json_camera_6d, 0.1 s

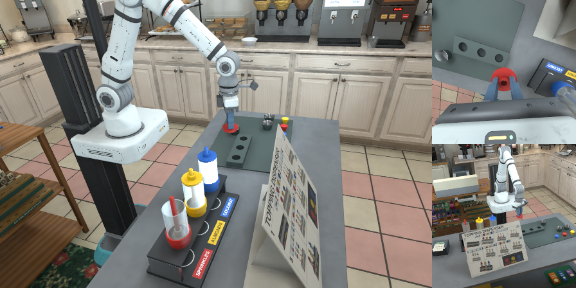R 53 -76 1010, 6 83 55, 10 55 -83, 24. Base. Camera 690, -6 -84 -54
{"arm": {"position": [0.053, -0.076, 1.010], "rotation": [0.993, -0.106, 0.053, 0.102, 0.545, -0.832], "gripper": 0.024}, "base": [0.000, 0.000, 0.000]}

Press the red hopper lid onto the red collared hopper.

{"arm": {"position": [0.037, -0.067, 0.959], "rotation": [0.996, -0.086, 0.025, 0.068, 0.541, -0.838], "gripper": 0.011}, "base": [0.000, 0.000, 0.000]}
